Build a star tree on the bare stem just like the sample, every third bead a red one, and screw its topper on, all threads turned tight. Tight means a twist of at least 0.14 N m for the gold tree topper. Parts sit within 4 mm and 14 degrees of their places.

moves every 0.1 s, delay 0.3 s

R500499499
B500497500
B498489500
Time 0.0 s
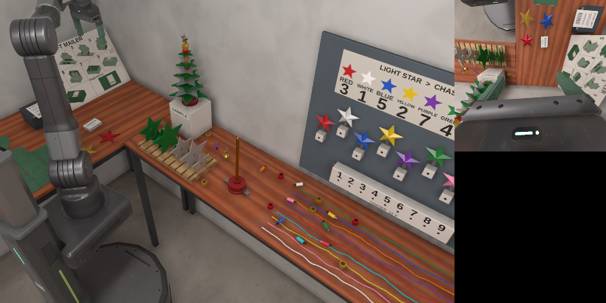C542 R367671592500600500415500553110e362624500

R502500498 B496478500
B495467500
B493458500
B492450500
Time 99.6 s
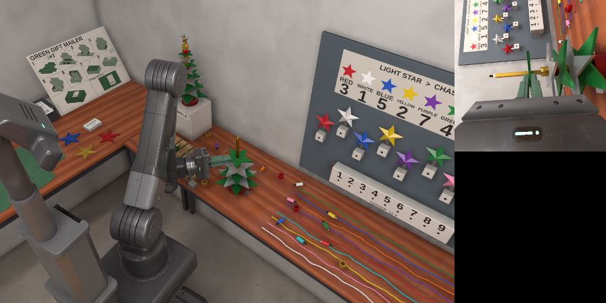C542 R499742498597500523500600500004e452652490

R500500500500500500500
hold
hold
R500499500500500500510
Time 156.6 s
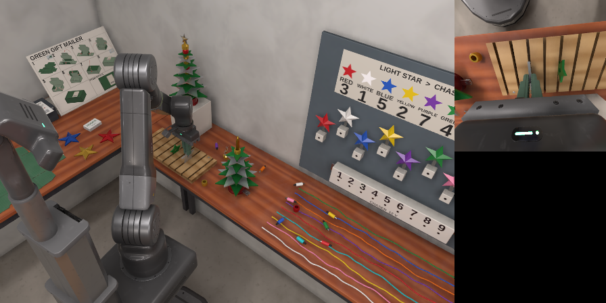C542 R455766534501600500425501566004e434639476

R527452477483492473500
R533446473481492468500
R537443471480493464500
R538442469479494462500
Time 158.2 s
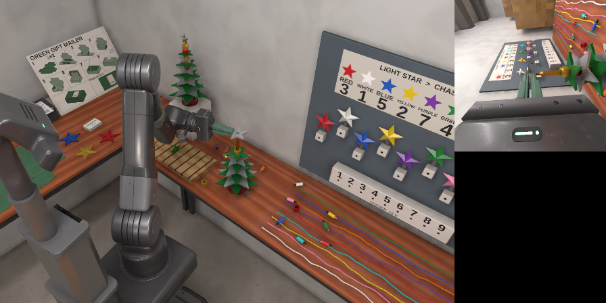C542 R501713500593500462500600500004e437637474

hold
R500504499
R500508500
R500511500
R500512499
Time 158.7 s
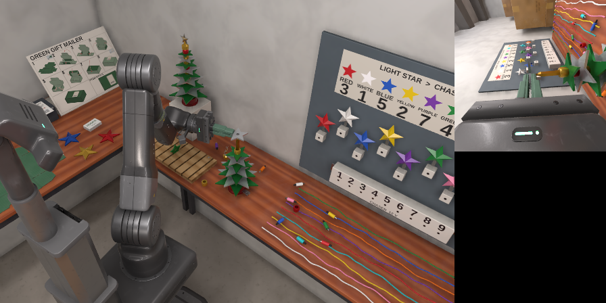C542 R501713500593500462500600500004e437638474

R500514499500500501500
R500518499
R500521499
R500522499
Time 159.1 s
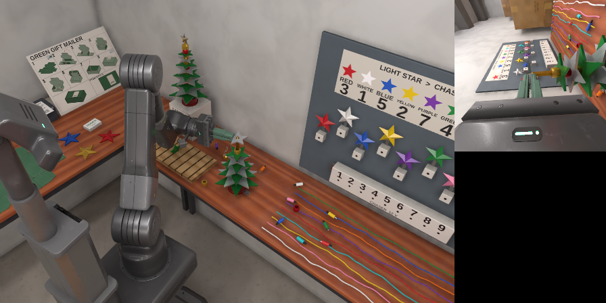C542 R501719501593500462500600500004e438640478

R500516499
R500510499
hold
hold
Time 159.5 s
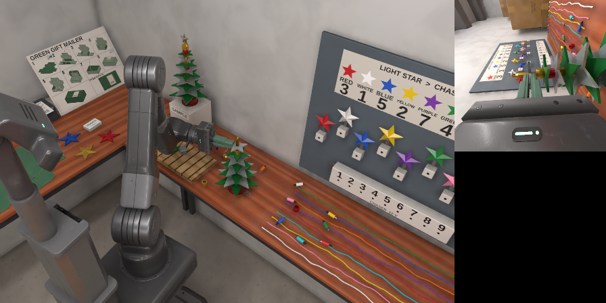C542 R501727501593500462500600500004e438645485

hold
R500499499500500500510
R500500499500500500509
hold
hold
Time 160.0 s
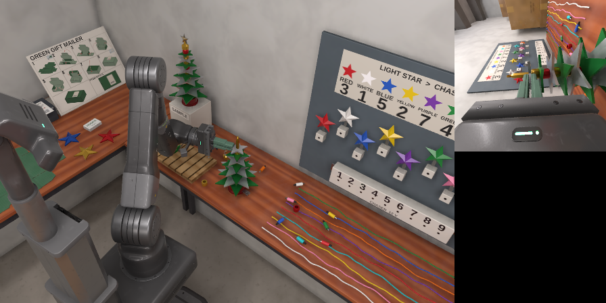C542 R502729501593501462499600500004e439646487

hold
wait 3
R492499502
R483499505500500501500
R477501509496498506500
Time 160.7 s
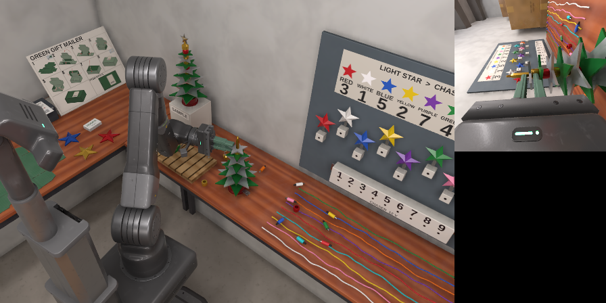C542 R502729501593501462499600500013e439647487

R476504510491496513500
R478512508485494521500
R480521504480493528519
R482529500478492531500
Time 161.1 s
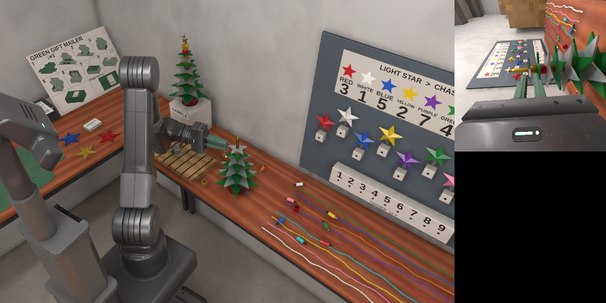C542 R494730504593505464493600496013e434646487

R483534498477492532527
R483538496476492533500
R482539496476492533500
R483539494477491533500
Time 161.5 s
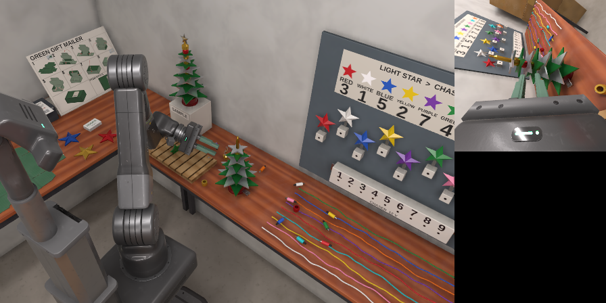C542 R486740506589532468457583465030e428642481

R484538494478491532500
R488534494481492528500
R491530495484492524500
R495525496489494517500
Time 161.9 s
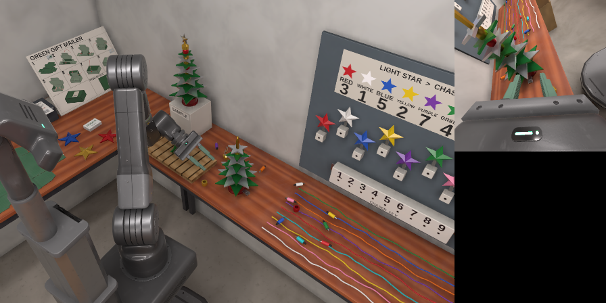C542 R478757504571560462433538436040e427642482

R497520497494497510500
R499514498497499504500
R500508499
R500503499
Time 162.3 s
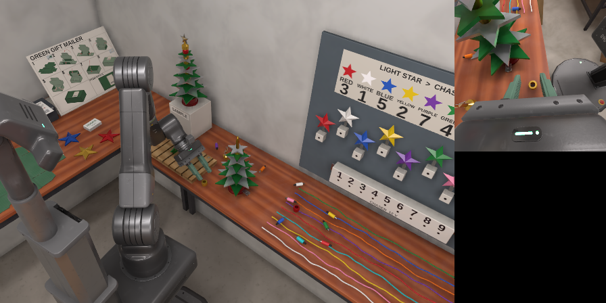C542 R475769502555570454434503425040e429647488

hold
hold
hold
R500505499500500501500
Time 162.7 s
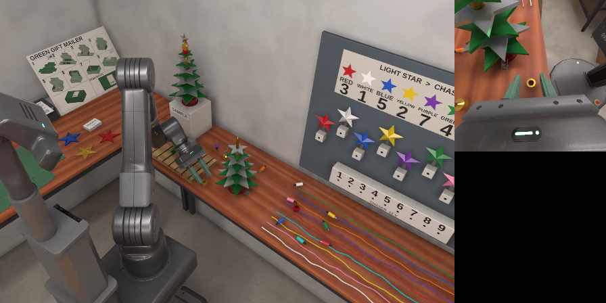C542 R475772502554570453434500425040e430650491

R500511499
R500513499
R500511499
R501508499
R501505499
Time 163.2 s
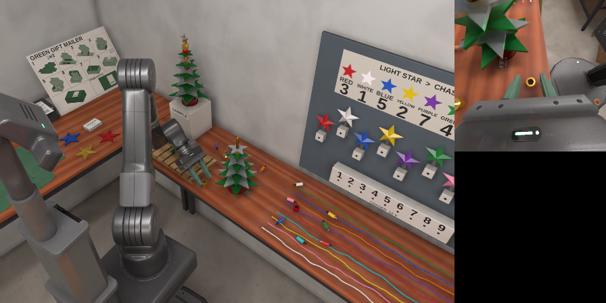C542 R475776502553571453434500425040e430651492

R500502499
hold
hold
R500499499501499500460
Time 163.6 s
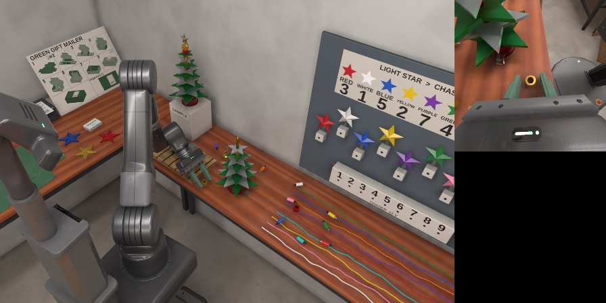C542 R475779502553571453434500425040e430654495

hold
R500499499500500500500
hold
hold
hold
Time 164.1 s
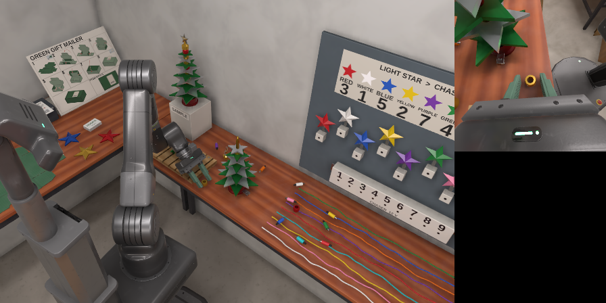C542 R475779502554571454435500424032e430654495

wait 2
R501491499
R501481499
R504469498500497501500
R508459498500493501500
R513449498500491500500
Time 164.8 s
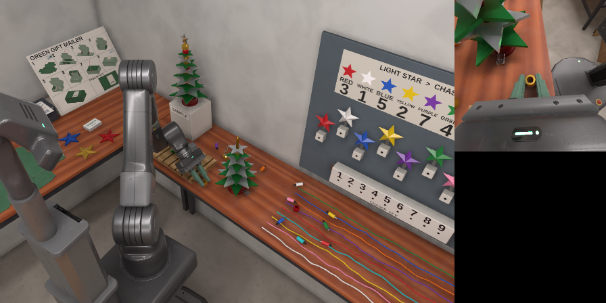C542 R475778503553571454435500424022e430653494

R517443498500490500500
R519441498500489500500
R520441497501489499500
R521441497501489499500
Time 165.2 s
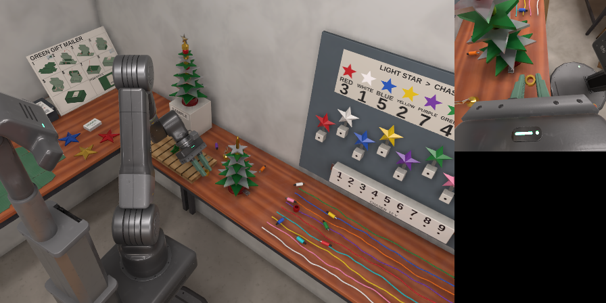C542 R478761502556572459441499419022e431641480

R522441497500489499500
R524443498501489499500
R526445497501489499500
R531453495500488499500
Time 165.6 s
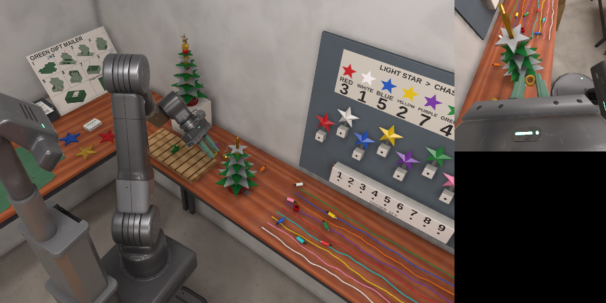C542 R486736502562572469455500411022e433629458

R533465494499488498500
R528484495499491498500
R520501496499494499500
R511508498499496500500
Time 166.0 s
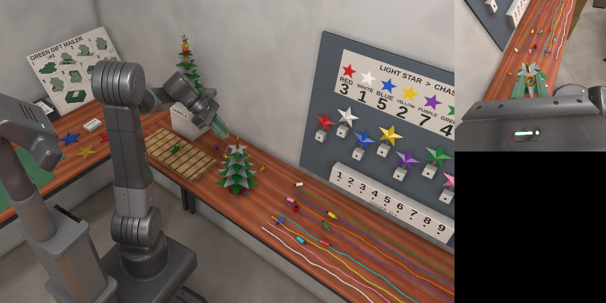C542 R498713500567572481471501404022e433623438

R504507499
R500504500
hold
hold
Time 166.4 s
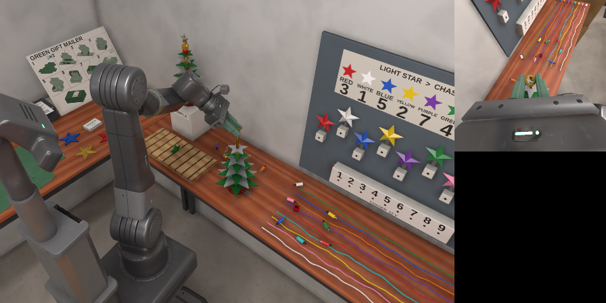C542 R507710498569571486481500402022e435623435

R499500499
hold
R499503500
R499507500500501499500
R499510500
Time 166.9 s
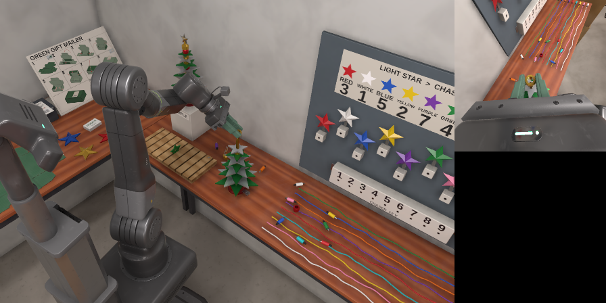C542 R507712499569571487481500402022e435623435

R499511500
R499514500
R500517500
R500519499
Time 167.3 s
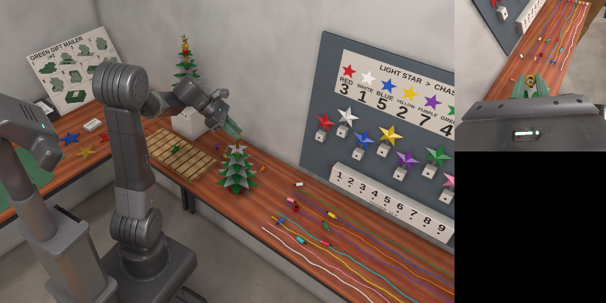C542 R507714499570570486480500402022e435623437

R500520499
R500515499
R500509500
hold
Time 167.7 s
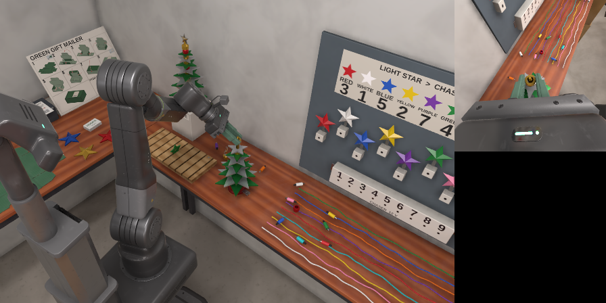C542 R506721499570570486480500402022e437624442

hold
hold
R500500499500500500511
hold
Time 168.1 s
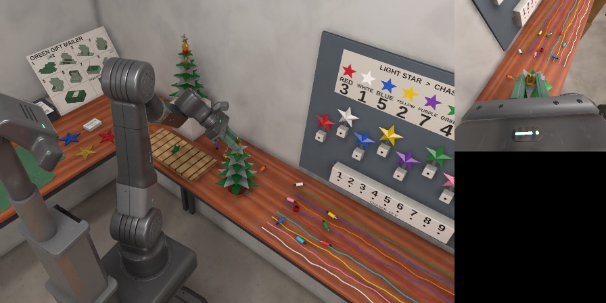C542 R507726499570570486480500402022e438625445

hold
hold
hold
hold
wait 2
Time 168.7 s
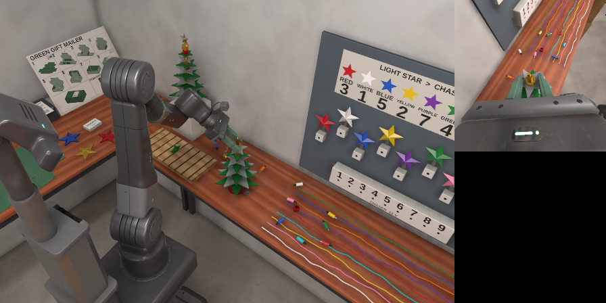C542 R507726499570570486480500402033e438625445

R494494501
R487488503500499501500
R477485507500496502500
R470489512499492503500
R463500521498486506500
R459514530497481510500
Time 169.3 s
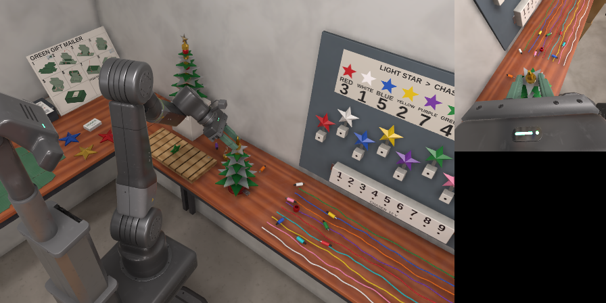C542 R504724500569571486481500402033e436625443

R456524535496478512500
R455529536496478512487
R455531536496478512500
R456532536497478511500
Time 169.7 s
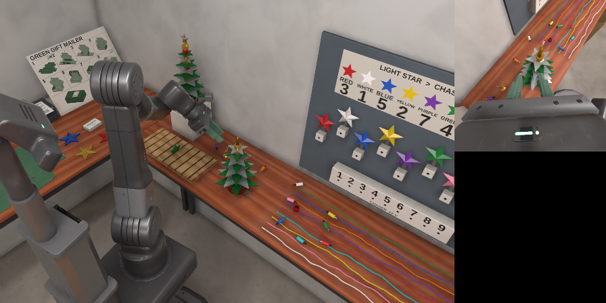C542 R489724508565576497500496400033e432624440

R456532536497479511500
R456533535497479511500
R457534534498479511500
R458534532498479510500
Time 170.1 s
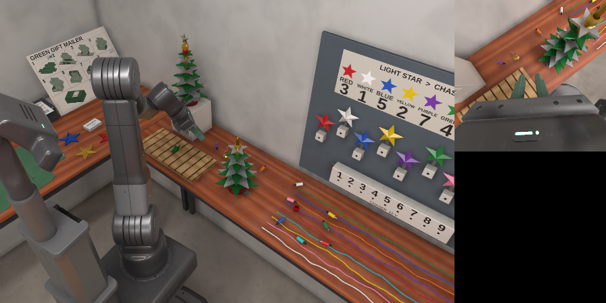C542 R470736524550586511533493406020e429626450

R463533528498480508500
R470531523499482507500
R480526515500487506500
R489520508500492504500
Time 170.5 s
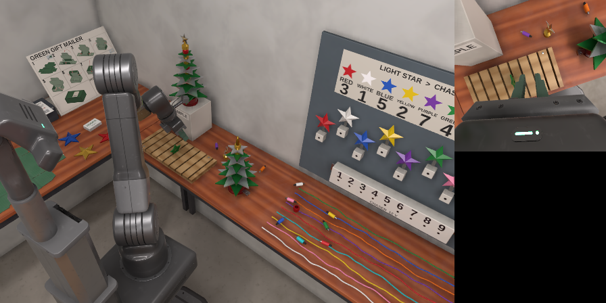C542 R451751539532593520560496420020e425631463

R495514503
R498509500
R500504499
hold
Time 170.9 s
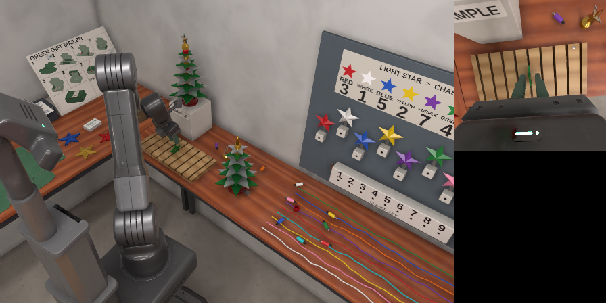C542 R442762546521595523575500434020e423637473

hold
hold
R501505499
R501512499
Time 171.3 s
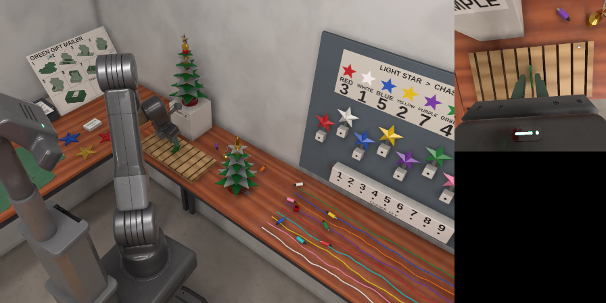C542 R441765546520595524575500434020e422638475

R501512499
R500507499500499500500
R500503499
hold
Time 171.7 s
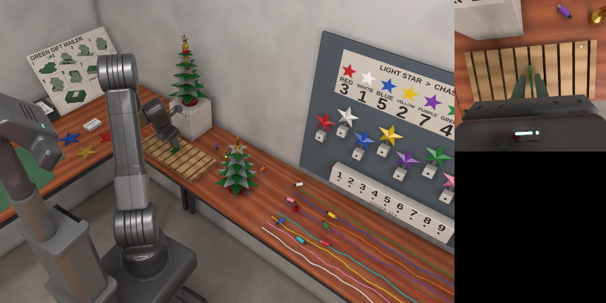C542 R442768546520595523575500434020e422639477

hold
R501499499500500500480
hold
hold
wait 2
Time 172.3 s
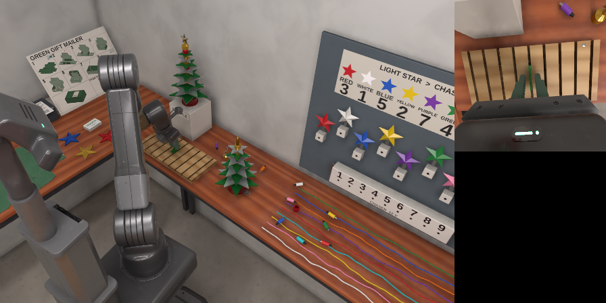C542 R442769546520595523576500435020e422640478

hold
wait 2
R500490499
R501481498500500499500
R508473493496501495500
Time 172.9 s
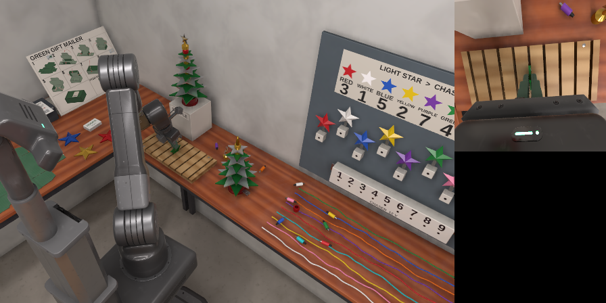C542 R442769546520595523576500435004e422640478

R517468488490501489500
R527462482485502483500
R535458477481503479500
R542455473478504476500
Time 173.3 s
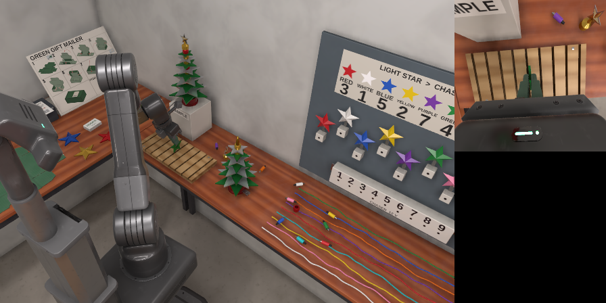C542 R444761545525595519575494435004e423637474

R546454470476505475500
R548453469475506475500
R548452469475506475500
R548453469475506475500
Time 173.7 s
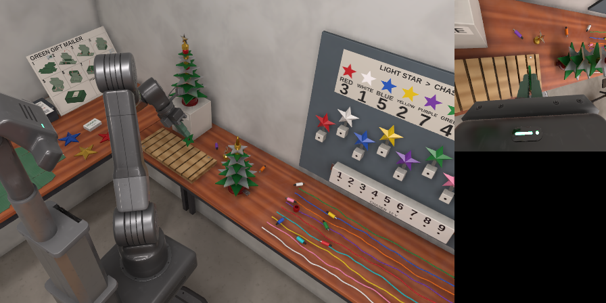C542 R459743535553585492565454439004e423635470

R548454468475507475500
R548458467474508475500
R546463466474508477500
R541475467477508481500
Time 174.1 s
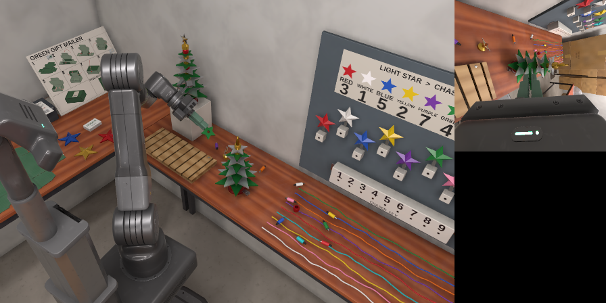C542 R479723522575553461537417459004e426636473

R535487469481508486500
R525499475486506491500
R516507483491504495500
R507508491495503497500
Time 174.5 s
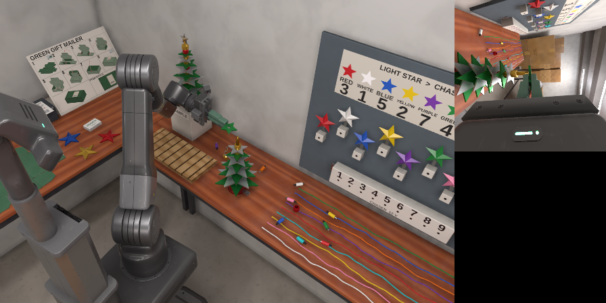C542 R497710509579513440507401488004e435640479

R503507496
R500504498500500500500
R500501498
hold
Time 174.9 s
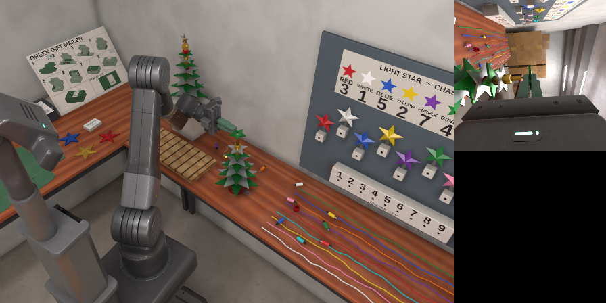C542 R503713503576500435500400500004e441645484

hold
R500500499
R500502499
R500503499
R500505499
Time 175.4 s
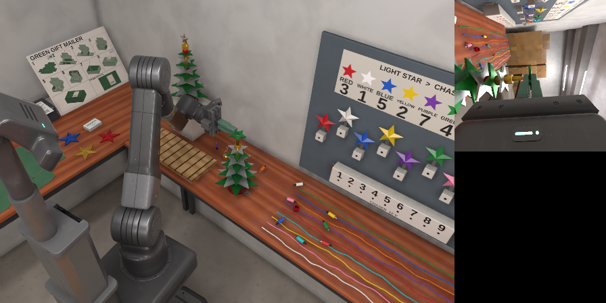C542 R503714503576500435500400500004e442645484

R500505499
R500505499
R500505499
R500506499
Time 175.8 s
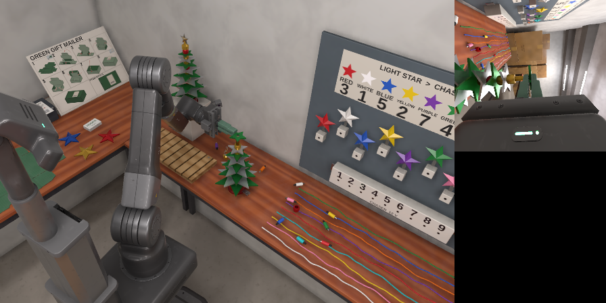C542 R503715503576500435500400500004e442646485

R500505499
R500505498
hold
hold
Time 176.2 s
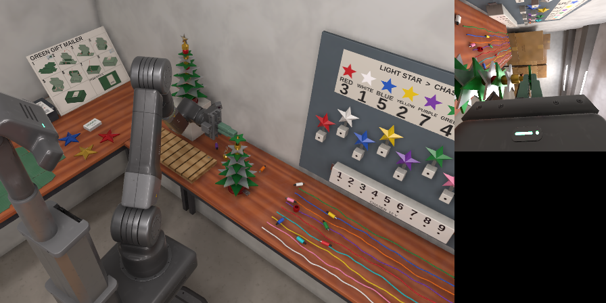C542 R503718503576500435500400500004e442647487

hold
R500506499
R499511499
R499511499
R500507499
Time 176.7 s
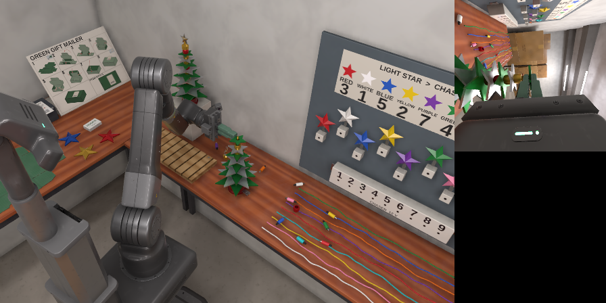C542 R503719503576500435500400500004e442648488

R500503498501500501500
hold
hold
R500499499500500500510
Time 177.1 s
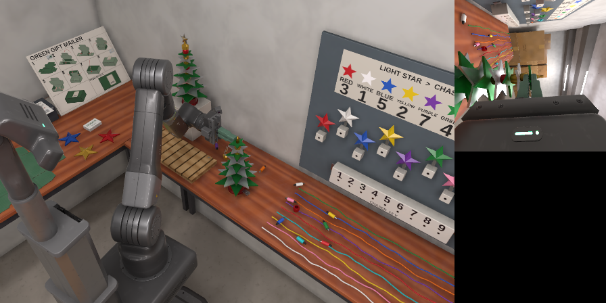C542 R503723503576500435500400500004e442650490

R500499499500500500509
hold
hold
hold
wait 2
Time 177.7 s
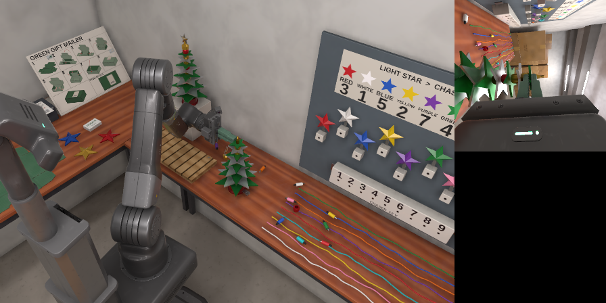C542 R503723503576501435501400499004e442650490

hold
R494500504
R489500510501501500500
R493500516507502499500
R503500518516503499500
R518502516524506499500
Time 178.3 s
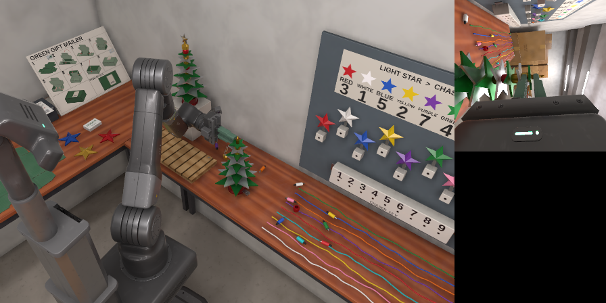C542 R502723504576501435501400499013e442650490

R532505512530509499500
R542511502533513499500
R546516491535517499515
R546522479534521499500
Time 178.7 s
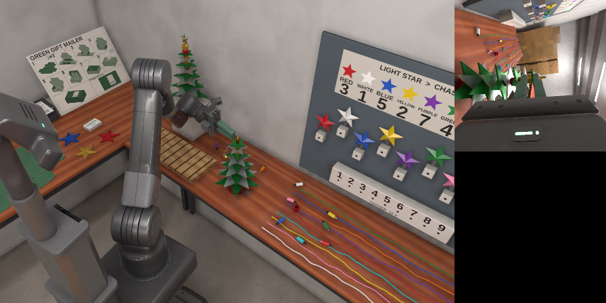C542 R503724511572514432499402479013e442650491

R543525471532523499527
R539528466530525499500
R536529464528526498500
R534531464526526497500
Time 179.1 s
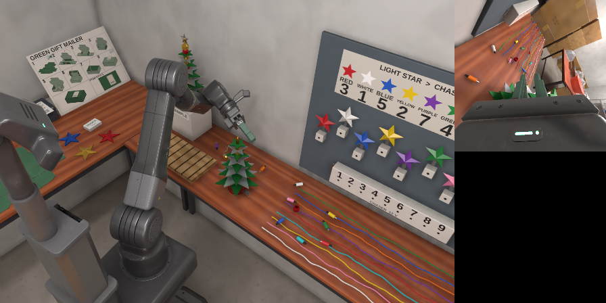C542 R522731509556547431485424436027e455649485

R533532464525527496500
R531533464524528496500
R530533464523529496500
R527532467522529495500
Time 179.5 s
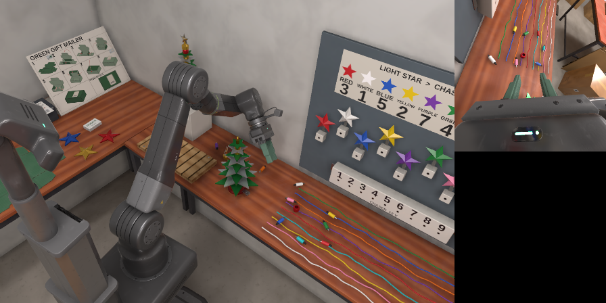C542 R539744494532573440455456422040e468647476

R524531471520528495500
R519528477517525496500
R515524483514521497500
R509520489510514498500
